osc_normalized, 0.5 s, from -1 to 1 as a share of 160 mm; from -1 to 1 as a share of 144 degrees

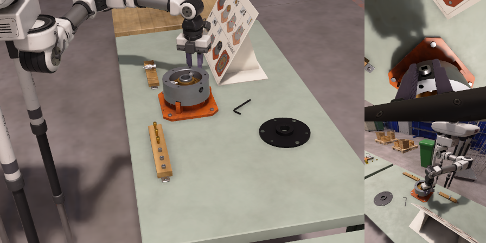R 708 207 96, 0 0 -100, 94 -34 0, 26. Base. Camera 752 -1475 976, -5 83 -55, 100 2 -6

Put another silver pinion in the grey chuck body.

[-0.057, 0.122, -0.010, 0.000, 0.000, 0.000, 0.53, 0.000, 0.000, 0.000]
